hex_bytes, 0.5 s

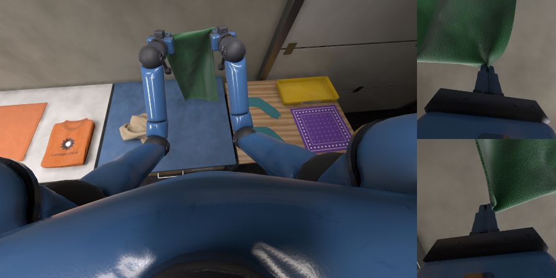R 32 391 671, -26 28 93, -96 0 -27, 4. L -178 393 650, 7 28 96, -100 0 8, 5. Base. Head -6 67. Camera 1739, 0 92 39, 100 0 0

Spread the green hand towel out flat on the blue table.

8007FA7FC800800800FFF7FE7F97FE800800800F8374D64D7FB800800
